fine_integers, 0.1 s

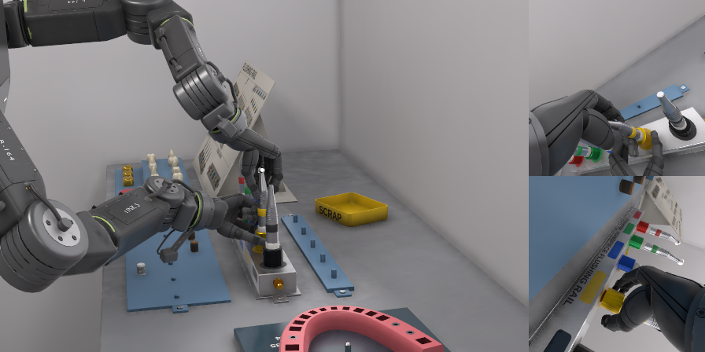R 542 -71 57, 86 -28 -42, 31 95 0, 39, tips 12 14 105, 20 65 105, 5 65 105, -8 34 55, -18 33 50. L 540 -70 134, 0 0 -100, -95 -30 0, 8, tips 11 -28 104, 18 -50 105, 3 -48 106, -11 -42 102, -23 -44 92. Base. Camera 329 -1433 514, 15 96 -25, 99 -16 -3
54177,-7132,5701,3191,19798,-2022,3905,1233,1351,10451,1961,6502,10544,496,6531,10537,-832,3351,5508,-1800,3269,4999,54019,-6974,13445,25343,-18514,10,821,1131,-2807,10369,1792,-4986,10518,299,-4789,10607,-1081,-4207,10189,-2316,-4404,9212,0,0,0

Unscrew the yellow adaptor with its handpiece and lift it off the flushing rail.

54118,-7150,5737,4498,19528,-2835,2962,1229,1797,10448,1963,6072,10543,577,6095,10537,-835,3360,5550,-1819,3266,4959,53973,-7029,13424,28223,-13924,-31,0,1547,-4601,9688,1691,-3861,10100,363,-3905,10185,-1081,-4200,10190,-2309,-4400,9212,1,-3,-1
